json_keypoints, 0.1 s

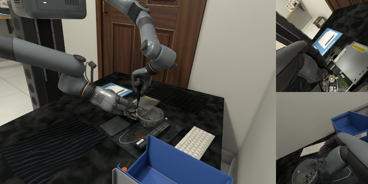R 542 -29 638, 30 81 -50, 94 -35 1, 8, tips 16 29 123, 25 64 125, 6 44 75, -13 40 67. L 489 130 623, -8 -6 -100, 98 -20 -7, 7, tips 16 -34 123, 24 -57 124, 6 -59 124, -14 -43 56. Base. Camera 883 -468 960, -50 74 -44, 81 59 7
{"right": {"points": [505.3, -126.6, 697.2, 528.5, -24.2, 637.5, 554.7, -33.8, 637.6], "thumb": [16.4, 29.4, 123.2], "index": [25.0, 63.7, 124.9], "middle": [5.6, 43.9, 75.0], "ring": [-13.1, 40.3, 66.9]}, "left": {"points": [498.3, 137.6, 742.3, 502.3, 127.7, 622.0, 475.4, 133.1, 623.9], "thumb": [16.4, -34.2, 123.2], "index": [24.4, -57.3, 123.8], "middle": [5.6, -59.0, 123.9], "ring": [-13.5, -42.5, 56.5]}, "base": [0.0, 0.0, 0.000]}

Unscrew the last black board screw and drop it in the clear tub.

{"right": {"points": [505.6, -126.3, 697.1, 528.7, -23.9, 637.4, 554.8, -33.4, 637.6], "thumb": [16.5, 29.4, 123.7], "index": [25.0, 63.0, 124.9], "middle": [5.6, 43.9, 75.2], "ring": [-13.2, 40.3, 67.0]}, "left": {"points": [498.2, 133.1, 742.0, 497.3, 124.3, 621.9, 480.5, 135.1, 622.9], "thumb": [21.8, -69.2, 106.1], "index": [23.5, -38.8, 115.5], "middle": [5.6, -40.4, 113.8], "ring": [-13.4, -42.4, 56.6]}, "base": [0.0, 0.1, 0.000]}
